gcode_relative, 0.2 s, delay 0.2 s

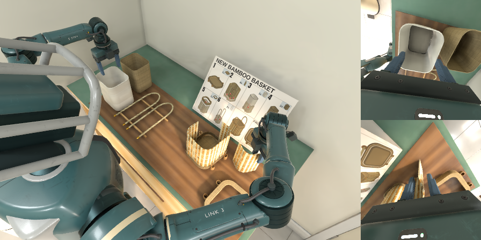R 588 -256 138, 0 -1 -100, -51 -86 1, 31. L 432 498 222, -1 -1 -100, 100 0 -1, 78. Base. Camera 73 -358 901, 43 45 -78, 72 -70 0

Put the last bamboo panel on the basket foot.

T1 G91 G1 X0.0 Y0.0 Z0.0 A0.0 B0.0 C0.0 S0.0
